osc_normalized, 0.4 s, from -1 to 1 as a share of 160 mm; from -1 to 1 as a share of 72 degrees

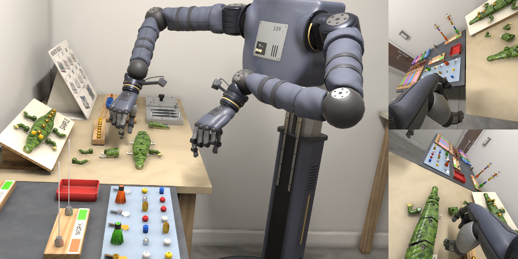R 488 -246 59, -1 0 -100, 81 59 -1, 28, tips 15 17 124, 15 77 125, 6 43 74, -10 40 66, -22 39 59. L 421 100 103, 0 0 -100, -100 0 0, 34, tips 15 -13 124, 15 -80 125, 6 -43 74, -10 -41 66, -21 -39 60. Base. Camera 1177 1019 527, -58 -76 -29, -80 59 9

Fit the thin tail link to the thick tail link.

[0.179, 0.099, 0.009, -0.003, 0.001, 0.229, 0.40, 0.000, 0.000, 0.000, 0.000, 0.000, 0.000, 0.000, 0.000, 0.000, 0.000, 0.000, 0.000, 0.000, 0.000, 0.000, 0.000, 0.000, 0.000, 0.000, 0.000, 0.000, 0.29, 0.000, 0.000, 0.000, 0.000, 0.000, 0.000, 0.000, 0.000, 0.000, 0.000, 0.000, 0.000, 0.000, 0.000, 0.000, 0.000, 0.000, 0.000]
